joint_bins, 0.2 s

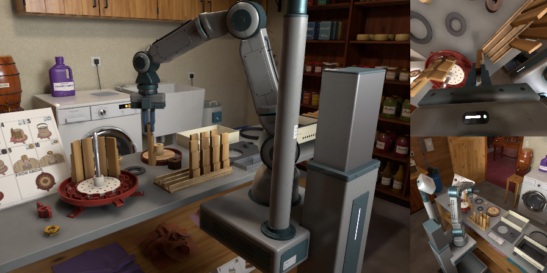R joints -47 12 -18 106 4 63 67, 435 228 969, 0 0 -100, -63 -78 0, 9. Torso joints 402. Base. Camera -539 772 1265, 74 -61 -28, -63 -78 1

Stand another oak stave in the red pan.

127 142 143 107 127 133 83 1 128 128 128 128
